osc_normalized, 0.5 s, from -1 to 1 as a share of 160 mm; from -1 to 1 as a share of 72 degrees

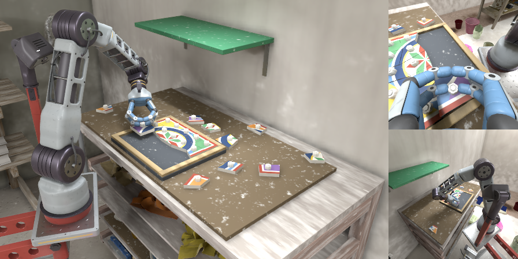R 614 162 82, -4 -78 -63, -100 5 1, 0, tips 18 -9 130, 18 4 130, -18 16 130, -18 -17 131. Base. Camera 493 -1087 712, 22 86 -47, 97 -25 0

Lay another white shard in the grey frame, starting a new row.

[-0.009, 0.001, -0.025, -0.024, -0.030, 0.026, 1.00, 0.000, 0.000, 0.000, 0.000, 0.000, 0.000, 0.000, 0.000, 0.000, 0.000, 0.000, 0.000, 0.000, 0.000, 0.000]
